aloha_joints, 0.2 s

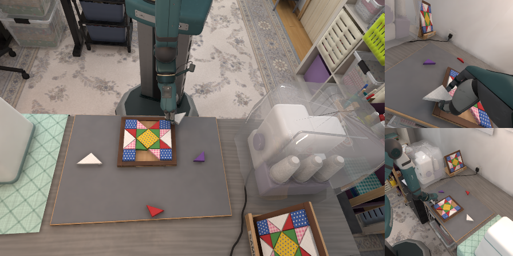R joints -23 41 137 -37 19, 438 192 73, -3 21 -98, 99 14 0, 14, tips 15 25 124, 15 66 126, 7 43 68. Torso joints 642. Base. Camera 937 280 782, -56 -1 -83, -23 96 14
[-0.409, 0.720, 2.395, -0.647, 0.340, 0.15, 0.015, 0.025, 0.124, 0.015, 0.066, 0.126, 0.007, 0.043, 0.068, 0.642, 0.000, 0.000, 0.000]

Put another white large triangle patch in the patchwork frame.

[-0.267, 0.717, 2.448, -0.691, 0.321, 0.00, 0.015, 0.029, 0.123, 0.016, 0.063, 0.125, 0.007, 0.043, 0.069, 0.641, 0.000, 0.000, 0.000]
